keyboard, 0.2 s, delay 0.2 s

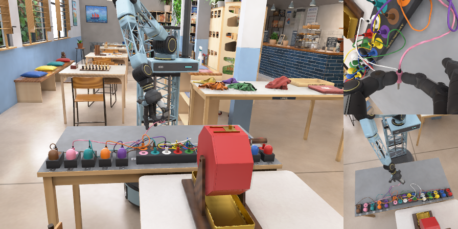R -37 476 1357, 40 88 -27, -61 47 63, 6, tips 0 -18 158, 30 95 176, 0 11 161, -30 95 176. Base. Camera 614, 1 31 95, 100 -4 0

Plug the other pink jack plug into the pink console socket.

> a7 r6 s9 k3 j4 x6 index 0 -1 0
